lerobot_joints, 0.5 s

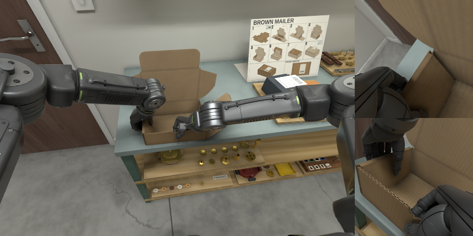R joints 90 43 -114 115 48 -40 90, 475 -55 40, -17 35 -92, 97 21 -10, 0, tips 13 35 103, 18 45 105, 4 44 105, -10 41 101, -23 42 92. L joints 99 10 -123 83 84 -76 144, 551 56 39, -1 -23 -97, -37 -91 21, 17, tips 17 -25 104, 16 -56 105, 4 -53 104, -10 -52 102, -24 -54 92. Torso joints 676. Base. Head -8 49. Camera 130 -12 543, 65 -9 -75, -13 -99 0
{"right_j1.pos": 89.8, "right_j2.pos": 42.6, "right_j3.pos": -114.3, "right_j4.pos": 115.3, "right_j5.pos": 47.8, "right_j6.pos": -39.9, "right_j7.pos": 90.3, "right_grip.pos": 0, "right_thumb_x.pos": 13.3, "right_thumb_y.pos": 34.6, "right_thumb_z.pos": 103.4, "right_index_x.pos": 18.3, "right_index_y.pos": 45.1, "right_index_z.pos": 105.1, "right_middle_x.pos": 3.8, "right_middle_y.pos": 43.6, "right_middle_z.pos": 104.5, "right_ring_x.pos": -9.8, "right_ring_y.pos": 41.0, "right_ring_z.pos": 101.0, "right_little_x.pos": -22.9, "right_little_y.pos": 41.8, "right_little_z.pos": 91.6, "left_j1.pos": 99.3, "left_j2.pos": 9.5, "left_j3.pos": -123.5, "left_j4.pos": 82.7, "left_j5.pos": 84.4, "left_j6.pos": -76.3, "left_j7.pos": 144.0, "left_grip.pos": 20, "left_thumb_x.pos": 16.7, "left_thumb_y.pos": -25.4, "left_thumb_z.pos": 104.1, "left_index_x.pos": 16.3, "left_index_y.pos": -56.4, "left_index_z.pos": 104.9, "left_middle_x.pos": 3.8, "left_middle_y.pos": -52.7, "left_middle_z.pos": 104.3, "left_ring_x.pos": -10.3, "left_ring_y.pos": -52.3, "left_ring_z.pos": 102.4, "left_little_x.pos": -23.6, "left_little_y.pos": -54.4, "left_little_z.pos": 91.7, "t1.pos": 675.5, "forward.pos": 0.0, "left.pos": 0.0, "turn_left.pos": 0.0, "pan.pos": -7.7, "tilt.pos": 48.7}

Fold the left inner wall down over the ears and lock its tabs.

{"right_j1.pos": 89.3, "right_j2.pos": 42.6, "right_j3.pos": -114.5, "right_j4.pos": 115.2, "right_j5.pos": 47.4, "right_j6.pos": -39.9, "right_j7.pos": 90.4, "right_grip.pos": 0, "right_thumb_x.pos": 12.8, "right_thumb_y.pos": 64.0, "right_thumb_z.pos": 86.0, "right_index_x.pos": 15.3, "right_index_y.pos": 24.1, "right_index_z.pos": 93.1, "right_middle_x.pos": 3.5, "right_middle_y.pos": 39.4, "right_middle_z.pos": 102.6, "right_ring_x.pos": -9.6, "right_ring_y.pos": 39.3, "right_ring_z.pos": 99.9, "right_little_x.pos": -23.0, "right_little_y.pos": 41.7, "right_little_z.pos": 91.6, "left_j1.pos": 99.5, "left_j2.pos": 15.6, "left_j3.pos": -121.9, "left_j4.pos": 86.7, "left_j5.pos": 84.6, "left_j6.pos": -69.6, "left_j7.pos": 143.4, "left_grip.pos": 2, "left_thumb_x.pos": 17.3, "left_thumb_y.pos": -57.7, "left_thumb_z.pos": 88.3, "left_index_x.pos": 16.5, "left_index_y.pos": -38.8, "left_index_z.pos": 99.0, "left_middle_x.pos": 4.1, "left_middle_y.pos": -46.3, "left_middle_z.pos": 101.9, "left_ring_x.pos": -10.3, "left_ring_y.pos": -52.2, "left_ring_z.pos": 102.5, "left_little_x.pos": -23.6, "left_little_y.pos": -54.3, "left_little_z.pos": 91.7, "t1.pos": 675.7, "forward.pos": 0.0, "left.pos": 0.0, "turn_left.pos": 0.0, "pan.pos": -7.7, "tilt.pos": 48.7}
